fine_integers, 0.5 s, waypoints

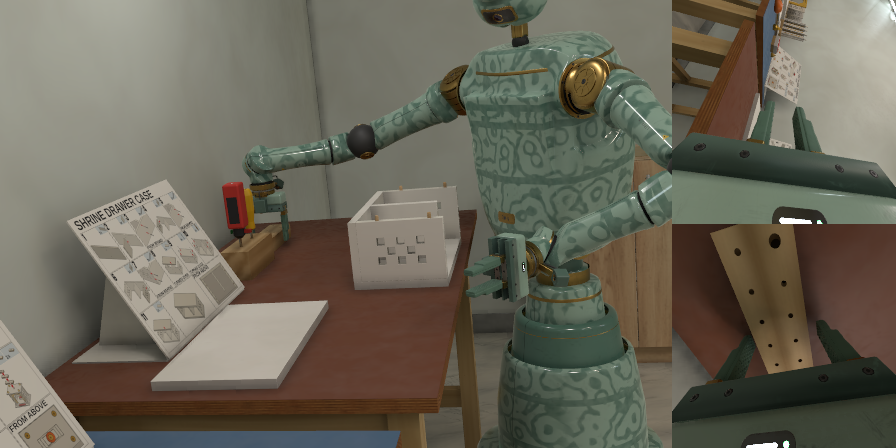R 530 -567 827, -1 0 -100, -79 62 1, 84. L 516 385 898, 96 27 -1, 1 0 100, 26. Base. Camera 1249 1474 1297, -40 -89 -21, -90 43 -11
53048,-56687,82657,13672,-28147,-24,8356,51578,38468,89766,10764,14175,14019,2588,0,0,0

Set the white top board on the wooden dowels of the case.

53032,-56692,83820,13676,-28160,7,8356,52638,37811,89657,10546,14824,13249,6588,-10,-40,14
